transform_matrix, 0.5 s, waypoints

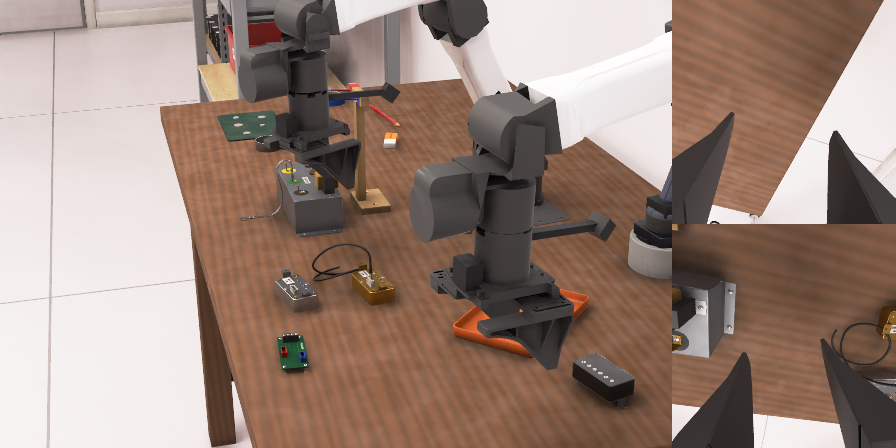R 404 -250 119, -2 0 -100, -23 97 1, 56. L 396 296 114, 2 -1 -100, -2 100 -1, 75. Camera 955 1204 706, -32 -86 -39, -93 36 -3
right matrix: -0.973 -0.230 -0.024 0.404 -0.230 0.973 0.000 -0.250 0.024 0.006 -1.000 0.119; gripper: 0.056
left matrix: -1.000 -0.017 0.024 0.396 -0.018 1.000 -0.014 0.296 -0.024 -0.014 -1.000 0.114; gripper: 0.075

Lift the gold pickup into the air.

right matrix: -0.712 -0.702 -0.015 0.413 -0.696 0.703 0.144 -0.212 -0.091 0.113 -0.989 0.111
